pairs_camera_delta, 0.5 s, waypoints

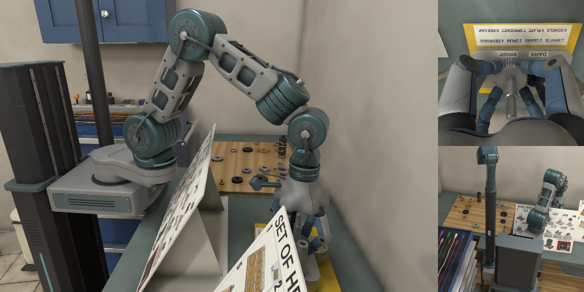R 173 209 599, 1 93 36, 78 -23 58, 50, tips 0 -34 157, 34 0 157, 0 35 157, -35 0 157. Base. Camera 1292, 0 -93 -36

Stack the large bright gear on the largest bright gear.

position x=+0 y=-3 z=-1 rotation rx=-0.1 ry=+0.0 rz=-0.1 grip=+5 thumb thumb_x=+0 thumb_y=-3 thumb_z=+0 index index_x=+3 index_y=+0 index_z=+0 middle middle_x=+0 middle_y=+3 middle_z=+0 ring ring_x=-3 ring_y=+0 ring_z=+0
